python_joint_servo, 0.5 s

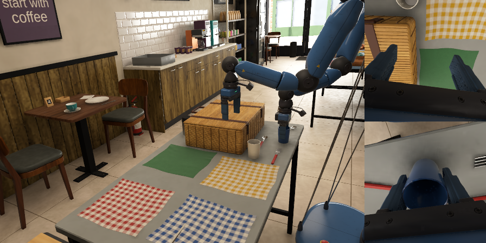R joints -52 14 65 0 -79 43, 341 121 843, 0 0 -100, -16 99 0, 60. L joints 26 17 94 0 -111 -26, 485 416 1027, 0 0 -100, 0 100 0, 94. Torso joints 845. Base. Camera -127 1485 1451, 61 -72 -34, -78 -62 -7
right.servo_j([-0.913, 0.238, 1.135, -0.004, -1.372, 0.757])
right.gripper.move(0.060)
left.servo_j([0.459, 0.296, 1.637, 0.000, -1.933, -0.459])
left.gripper.move(0.094)
torso.move(0.845)
base.move(0.000, 0.000, 0.000)

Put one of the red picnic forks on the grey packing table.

right.servo_j([-0.913, 0.218, 1.231, -0.004, -1.448, 0.757])
right.gripper.move(0.057)
left.servo_j([0.458, 0.273, 1.664, 0.000, -1.937, -0.396])
left.gripper.move(0.090)
